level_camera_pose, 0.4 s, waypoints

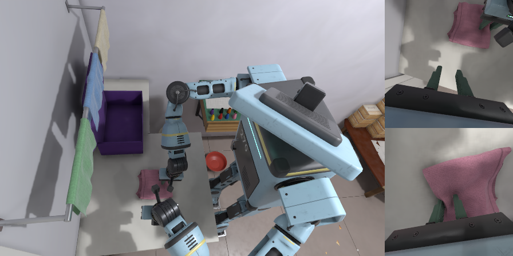R 16 1120 419, -21 98 -3, -97 -21 -12, 22. L -40 979 236, -28 93 22, 96 26 12, 34. Base. Camera 1139, 11 82 56, 99 -13 0
R504780355479598497403479488022 L490745309472593522596526512034 B500500500

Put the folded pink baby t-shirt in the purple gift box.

R503780355479598497403479488009
